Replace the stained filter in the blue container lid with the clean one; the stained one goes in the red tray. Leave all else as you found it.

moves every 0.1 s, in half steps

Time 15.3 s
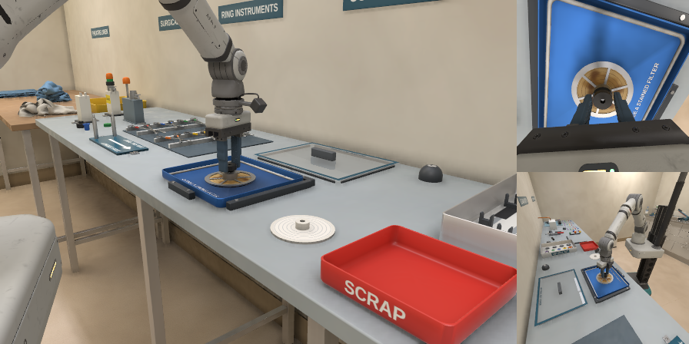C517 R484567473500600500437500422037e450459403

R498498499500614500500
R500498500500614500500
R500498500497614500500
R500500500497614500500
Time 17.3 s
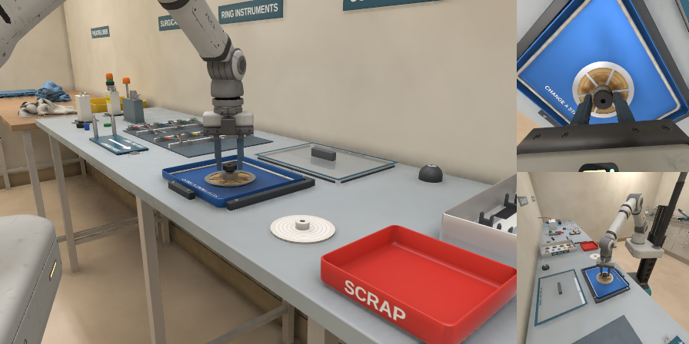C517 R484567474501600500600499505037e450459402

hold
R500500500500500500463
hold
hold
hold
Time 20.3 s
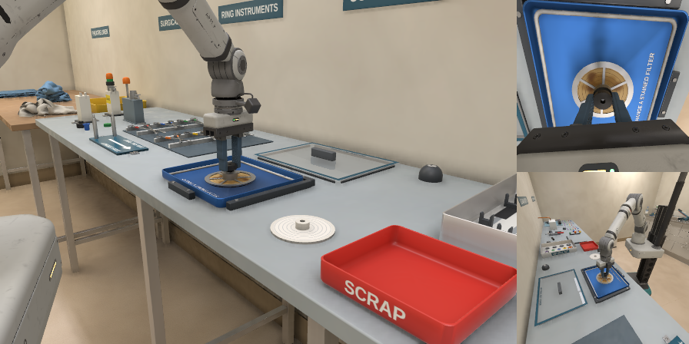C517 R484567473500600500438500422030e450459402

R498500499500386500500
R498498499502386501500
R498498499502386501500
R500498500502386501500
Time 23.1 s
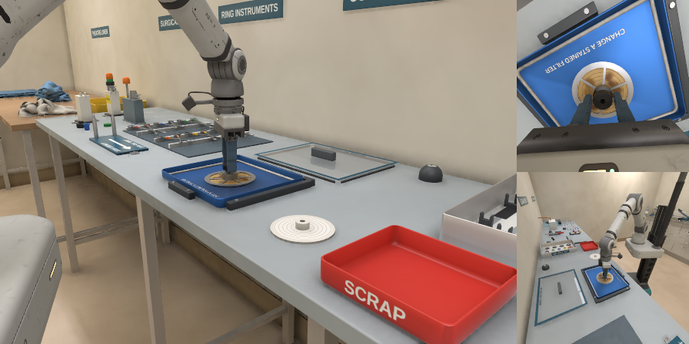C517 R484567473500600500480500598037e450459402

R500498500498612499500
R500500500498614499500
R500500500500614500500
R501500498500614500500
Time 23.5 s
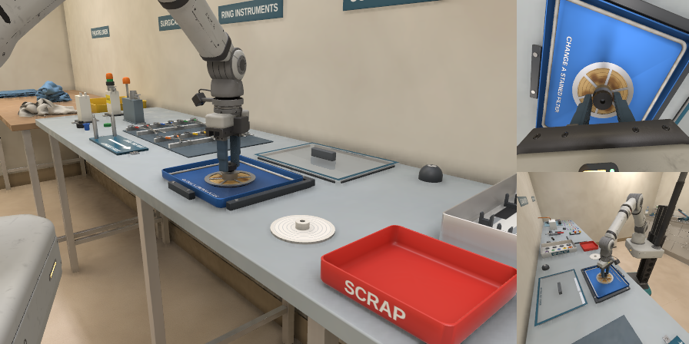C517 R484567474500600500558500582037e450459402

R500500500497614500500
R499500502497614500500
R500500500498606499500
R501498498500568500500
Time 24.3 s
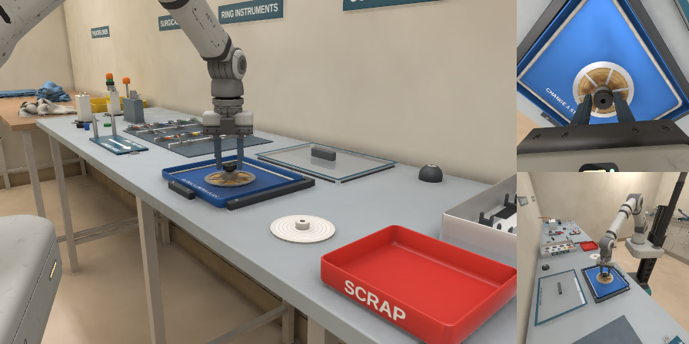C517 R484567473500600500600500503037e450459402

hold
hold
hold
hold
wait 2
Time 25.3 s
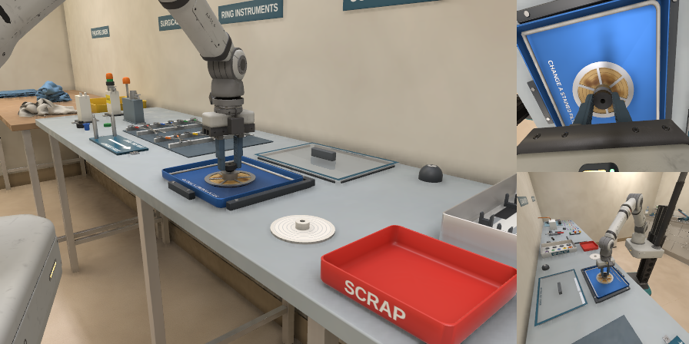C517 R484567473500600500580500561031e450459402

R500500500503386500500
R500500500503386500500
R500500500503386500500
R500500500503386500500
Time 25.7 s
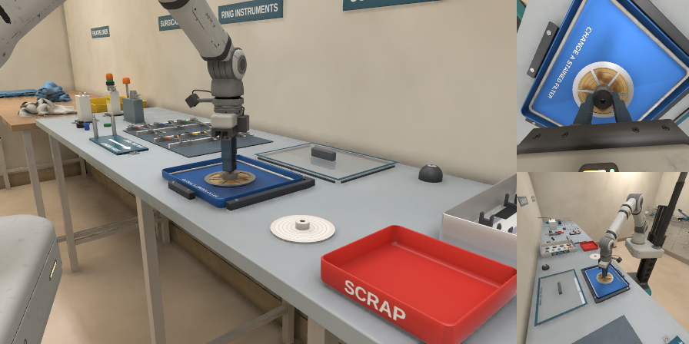C517 R484566473500600499509501600031e450459402

R500500500504386501500
R500500500503386502500
R500500500503386502500
R499500502503388502500
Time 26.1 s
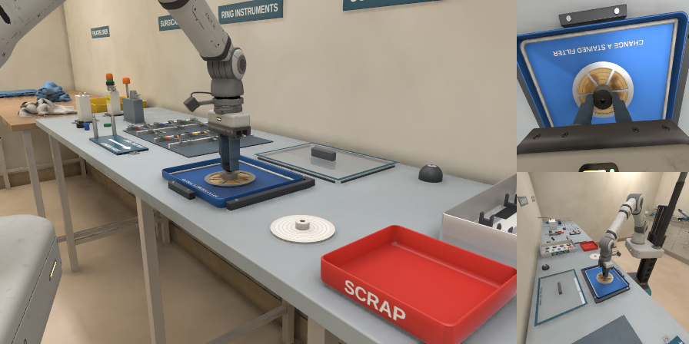C517 R484566473501600499434501575031e450459402

R499500502503388502500
R499500502505386504500
R499500502505386504500
R499500502502386504500
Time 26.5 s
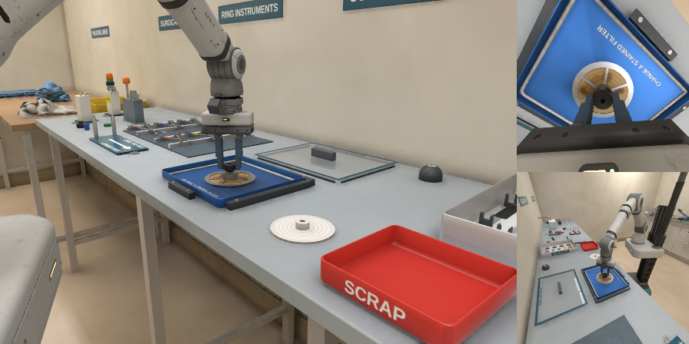C517 R484566473501600500400501503031e450459402

R499500502502386504500
R499500502502386504500
R500500500502386504500
R500500500500386503500
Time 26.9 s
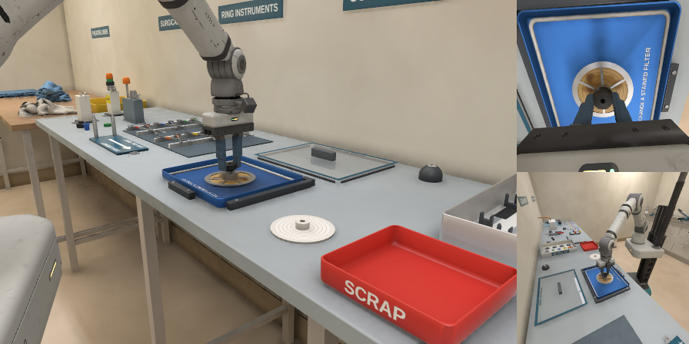C517 R484566473501600500430501429031e450458402

R500500500500386503500
R500500500500386503500
R500500500502386501500
R500500500502386501500
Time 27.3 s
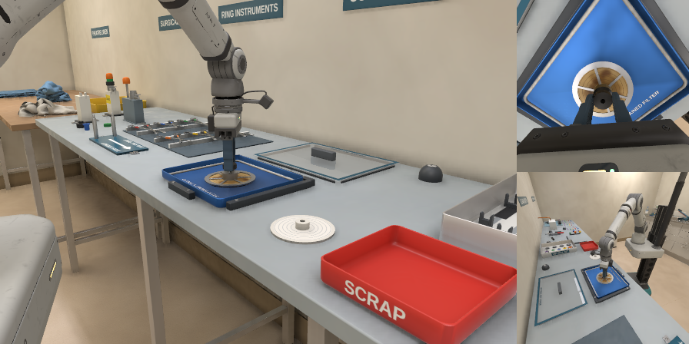C517 R484566473500600500505500400031e450459402

R500500500502386501500
R500500500502394501510
R500500500502432501506
R500500500502474501500
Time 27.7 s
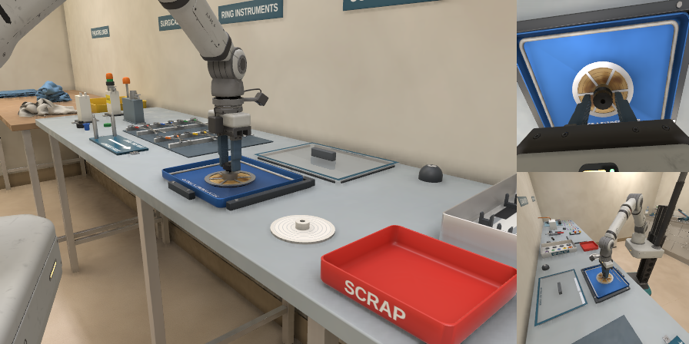C517 R484566473500600500561499421039e450459402

hold
R498498499500508500500
R498498499500546500500
R500500500500586500500
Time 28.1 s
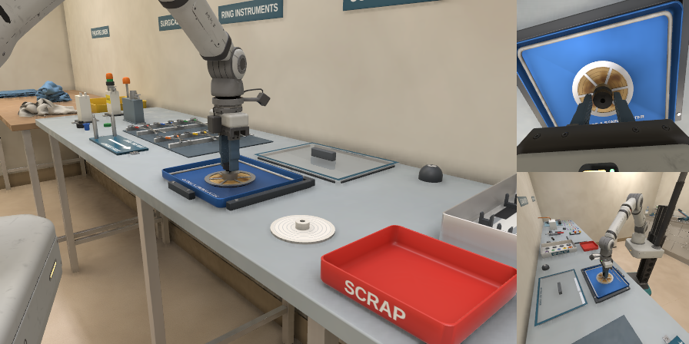C517 R484566473500600500543500410037e450458402

R500500500497608500500
R500500500497614500500
R500500500498614499500
R500500500498614499500
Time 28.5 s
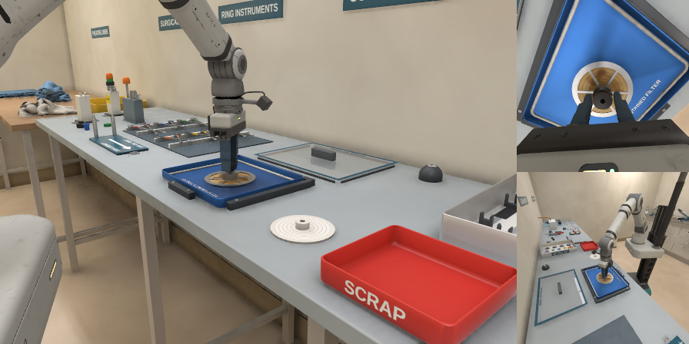C517 R484566473500600500464500407037e450459402

R500498500500614500500
R499500502499614502500
R500500500497614500500
R500500500497614500500
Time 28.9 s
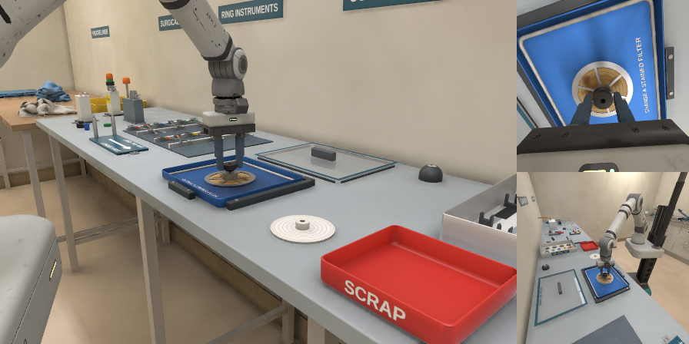C517 R484566474500600500407500463037e450459402

R500498500498612499500
R498498499498612499500
R500500500500614500500
R500500500500614500500
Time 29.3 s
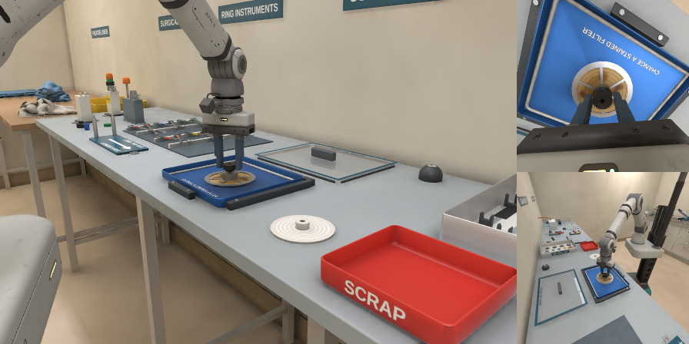C517 R484566474500600501410500543037e450459402

R500500500499614502500
R500500500497614500500
R500500500497614500500
R500498500498614499500
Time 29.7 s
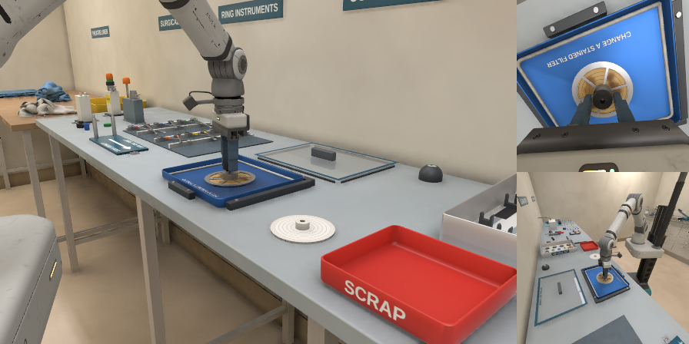C517 R484566474500600500470500595037e450459402

R498498499500614500500
R500500500500614500500
R500500500497614500500
R500500500497612500500
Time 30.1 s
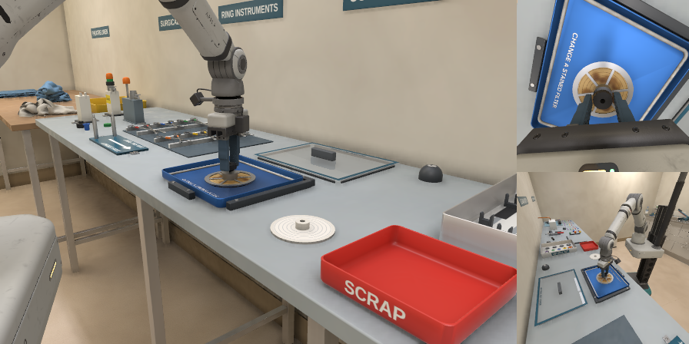C517 R484566474500600500550500587037e450459402

R500500500498612499500
R500500500500614500500
R500500500500614500500
R500500500498606499500
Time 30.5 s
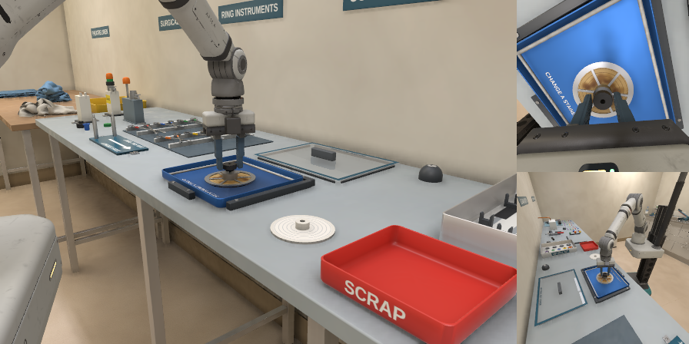C517 R484566474500600500597500524037e450459402

R500498500498568499500
R498498499500528500500
hold
R500500500500500500463
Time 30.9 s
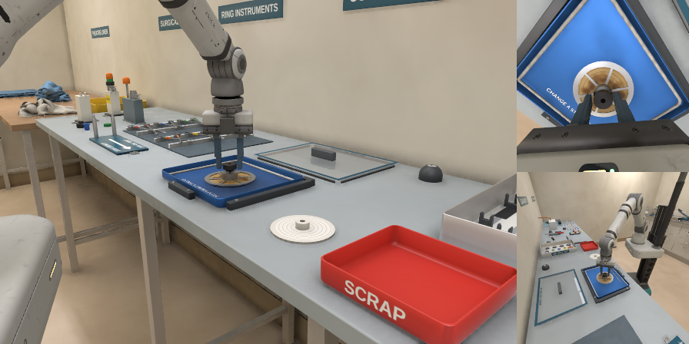C517 R484566473500600500600500502037e450458402

hold
hold
hold
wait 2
R500500500500454500500
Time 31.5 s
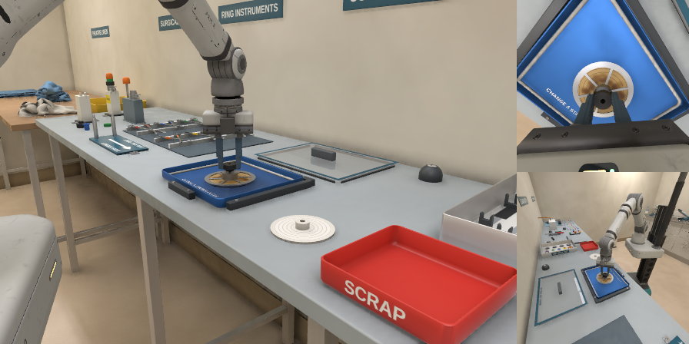C517 R484566474500600500600500503029e450459402

R500500500502408501500
R500500500502386501500
R500500500502386501500
R500500500502386501500
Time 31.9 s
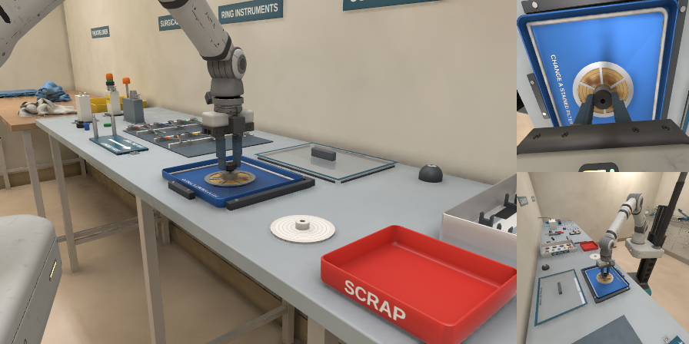C517 R484566473500600500573500569029e450459402

R500500500502386501500
R500500500502386501500
R500500500502386501500
R500500500502386501500
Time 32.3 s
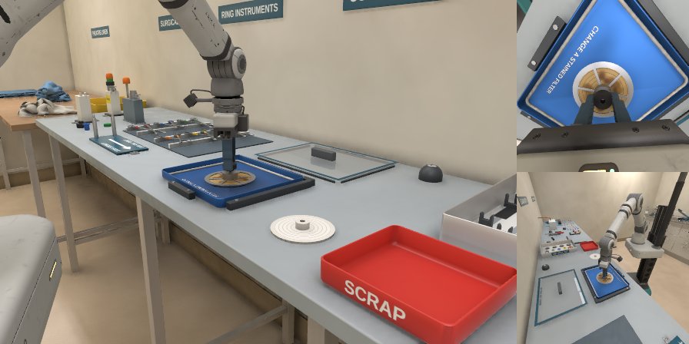C517 R484566473500600500499500600029e450459402

R500500500502386501500
R500500500503386502500
R500500500503388502500
R500500500504388501500
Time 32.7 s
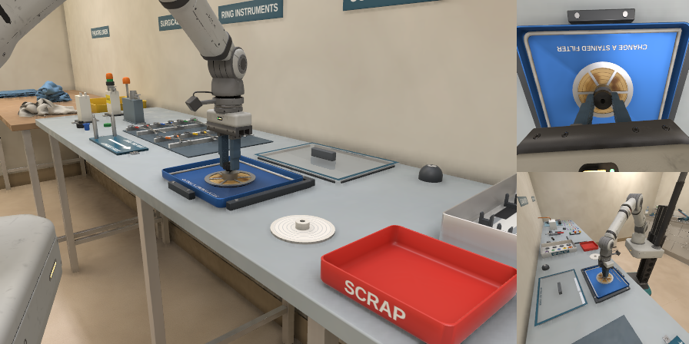C517 R484566473500600499427500568029e450459402

R500500500504386501500
R500500500504386501500
R500500500503386502500
R500500500503386502500
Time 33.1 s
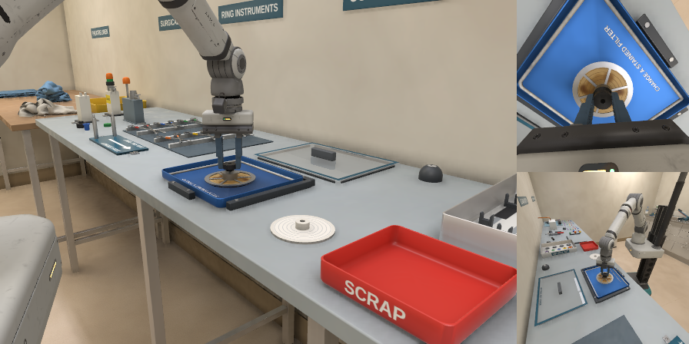C517 R484566473501600500400501492029e450458402

R499500502503386502500
R499500502500386503500
R499500502500386503500
R500500500500386503500
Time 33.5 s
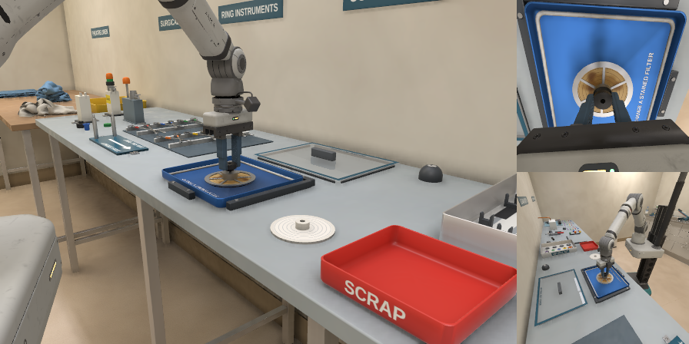C517 R484566473501600500438500422029e450459402

R500500500502386501500
R500498500502386501500
R498496499502386501500
R500496500502386501500
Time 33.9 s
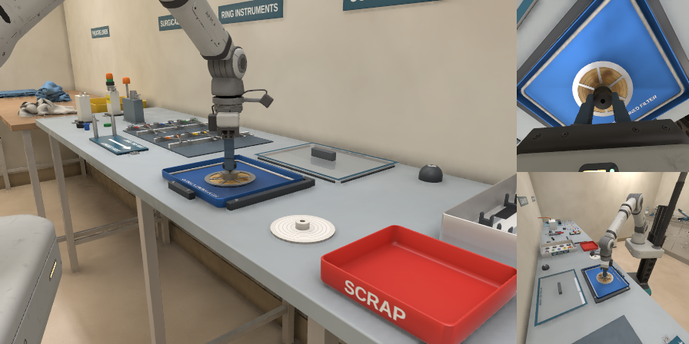C517 R484566473500600500515500401029e450458402

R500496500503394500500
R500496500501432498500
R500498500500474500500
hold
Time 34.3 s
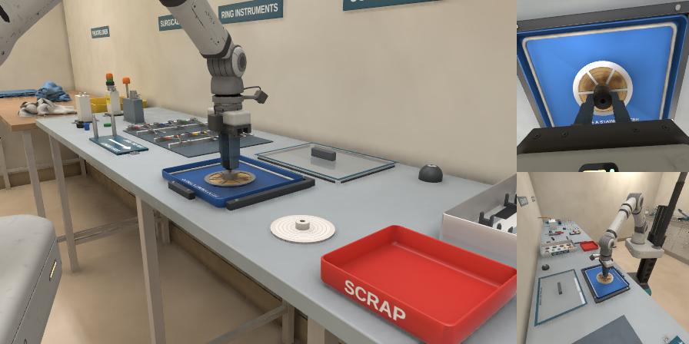C517 R484565473500600500561500421029e450458402

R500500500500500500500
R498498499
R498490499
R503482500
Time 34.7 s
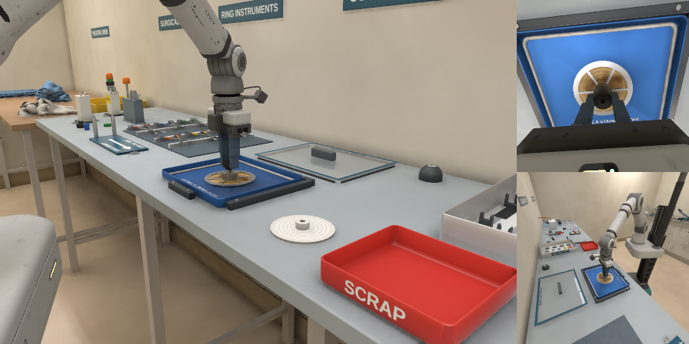C517 R484565473500600500561500421029e450458402

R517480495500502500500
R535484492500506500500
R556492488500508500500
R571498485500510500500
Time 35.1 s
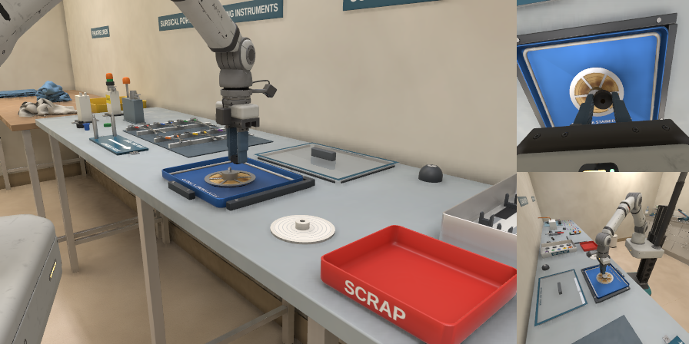C517 R491562472500600500559500419030e453458400

R583508482500510500500
R585520480500512500500
R564538484500512500500
R536548490500510500500
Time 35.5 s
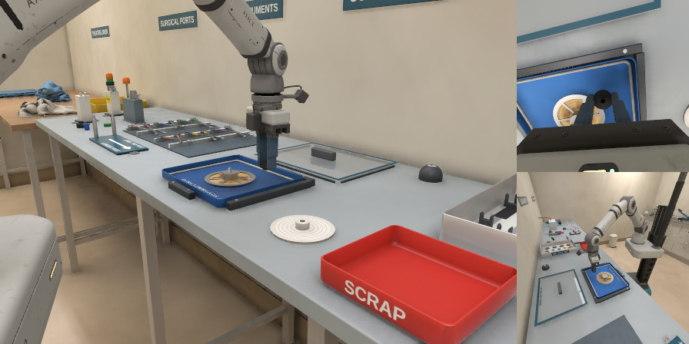C517 R507566468500600500552500414029e462464400

R515540497501506498500
R506524499
R500512500
R497508500500500500515
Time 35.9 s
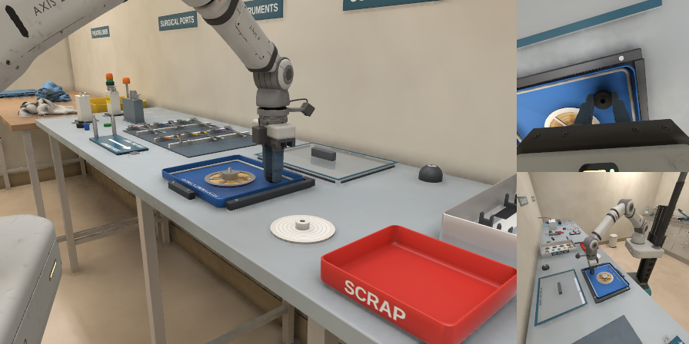C517 R509572468500600500549500413029e464467401

hold
hold
R500500500
hold
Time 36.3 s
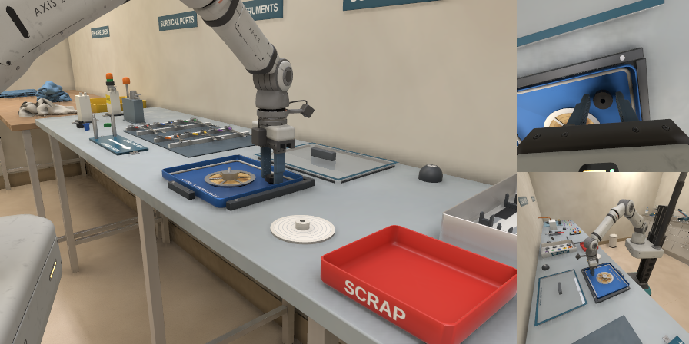C517 R509572468500600500549500413044e464467401

hold
R500484500
R500468500501500498506
R500464500505500491500
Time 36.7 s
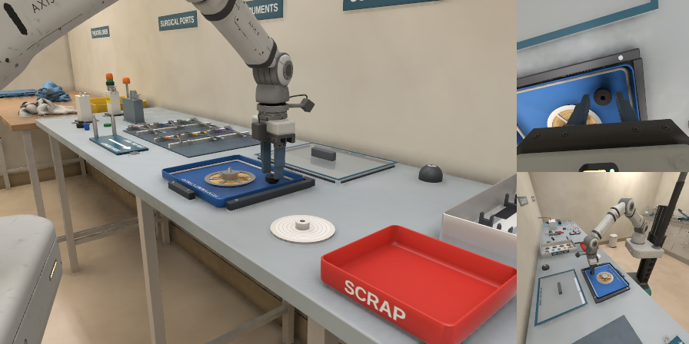C517 R509568468501600501549500413044e463465400

R499472502509498482500
R496476505516498474500
R491474505518498471500
R482476503519498469500
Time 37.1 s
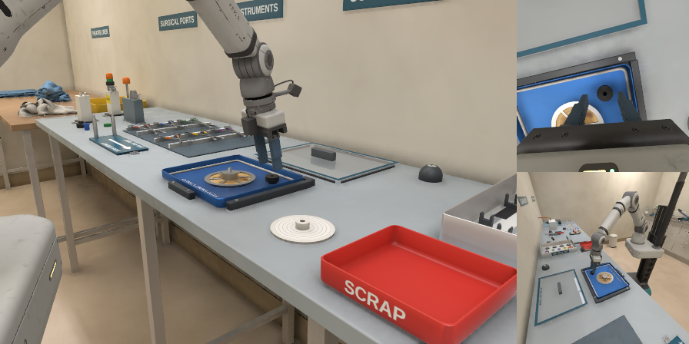C517 R508563469519597512551501414050e457456396

R473482504519498467500
R465488505519498467500
R457490506518496468500
R457494506517496472500
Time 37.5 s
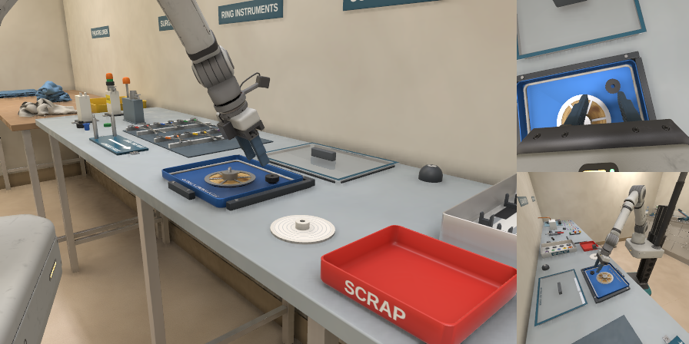C517 R499561470540588526553500415050e447447393

R462496506516498474500
R466498504516498474500
R466498504516498474500
R465496505517498472500
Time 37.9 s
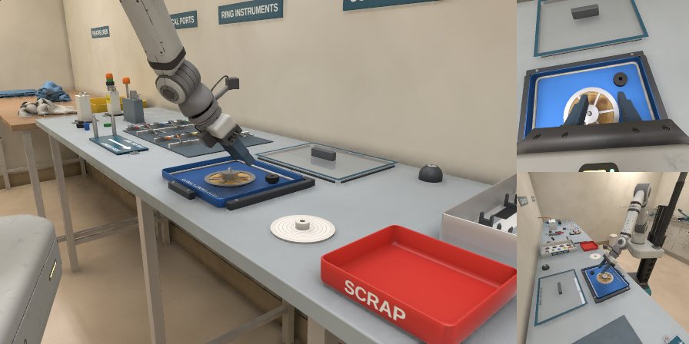C517 R492560471555576536555500416050e440445394

R463494509518498471500
R463494509520496472500
R469494506515496478500
R481496505510498485500
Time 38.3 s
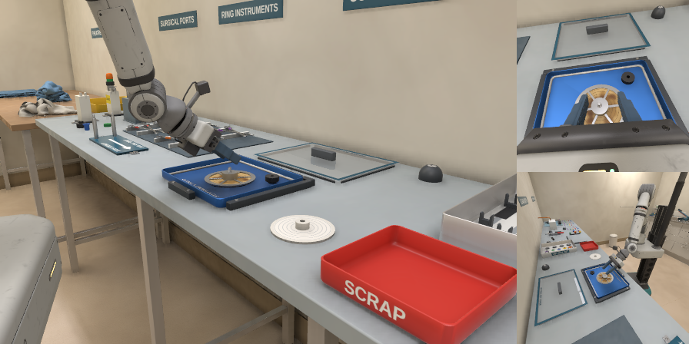C517 R484559473566561545557500418050e433446397

R490496503
hold
hold
hold
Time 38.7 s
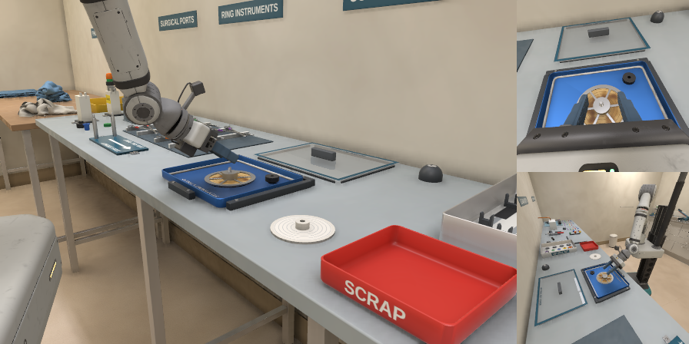C517 R484559473567559546557499418050e432446398

R503512505
R505524509
R507534511
R505532509
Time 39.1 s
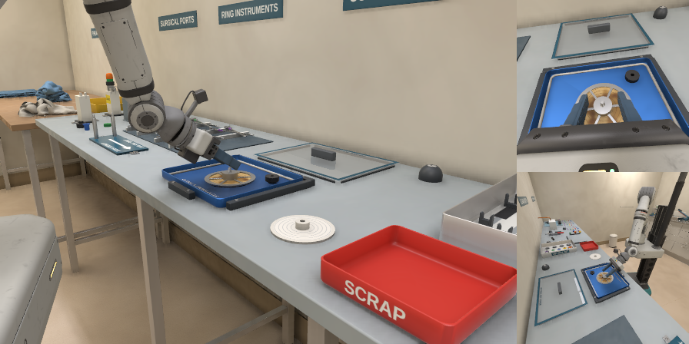C517 R485564474567559545557499418050e433449400

R502528504
R500520503
R500514500
R500508500
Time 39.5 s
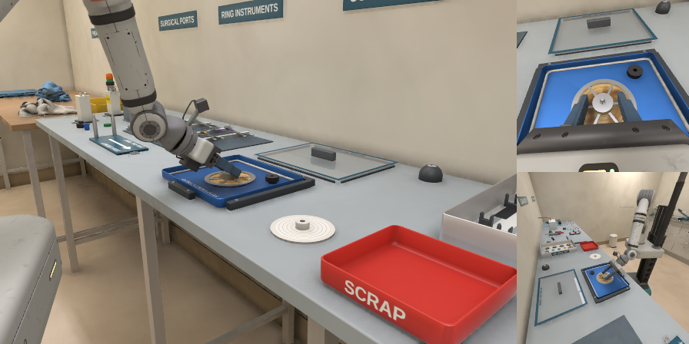C517 R485568475567559546557499418050e434453403

hold
hold
R498500499500500500460
R498500499500500500460
R500500500500500500460
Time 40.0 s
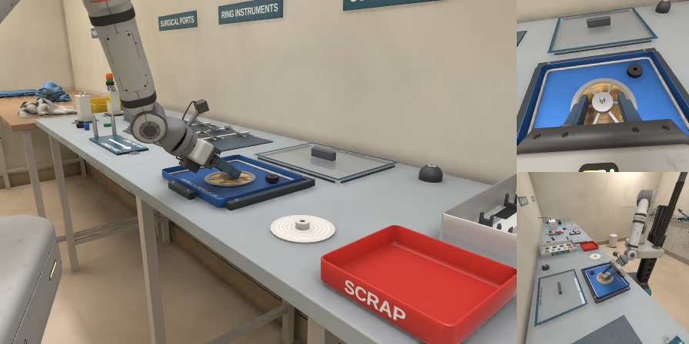C517 R485569475567559546557499418048e434453404

R500500500502500501460
R500500500500500500461
R500500500500500500500
hold
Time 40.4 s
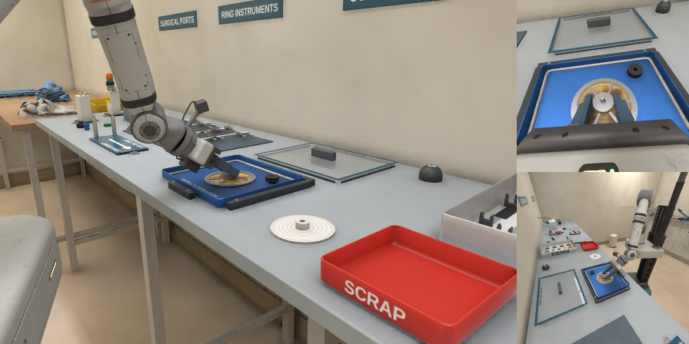C517 R485569475567559546557500418035e434453404

hold
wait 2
R500488500
R500474500
R500458500
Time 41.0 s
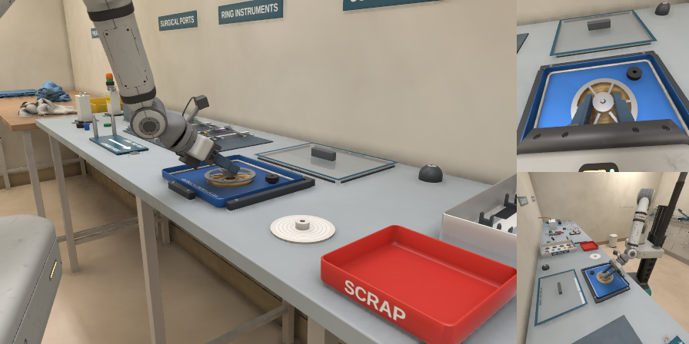C517 R485565475567559546557500418035e434452402

R496452502
R479452517501494498500
R455460534500488500500
R436474549500486500500
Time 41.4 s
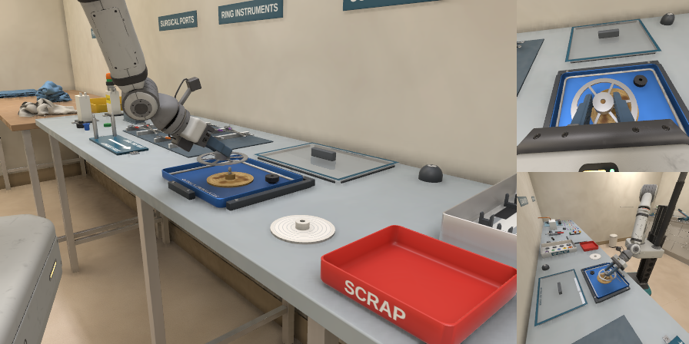C517 R479556480564559549561500421035e430446398

R425488558500488500500
R419498563500488500500
R416498566500486500500
R414498567500486500500
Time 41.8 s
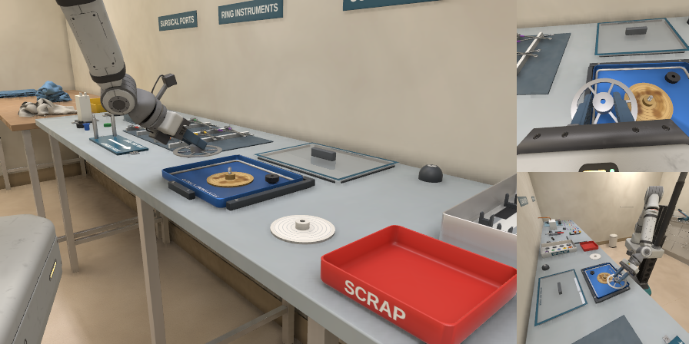C517 R462556493560559555568499427035e422449402

R414500567502486501500
R412504568502486501500
R415508565500486500500
R416520564501486498500
